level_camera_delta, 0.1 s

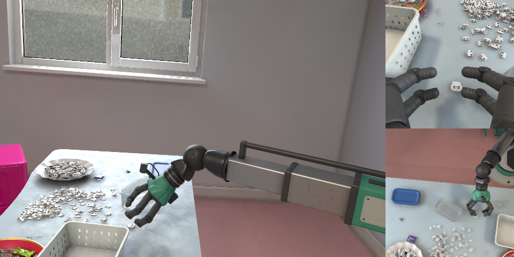R -135 507 918, -70 71 -11, -15 0 99, 35, tips 18 -26 131, 18 25 130, -18 25 130, -18 -25 130. Camera 553, 2 26 97, 100 -8 0

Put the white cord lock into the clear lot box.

R496505503501502497501t500500500i500500500m500500500r500500500
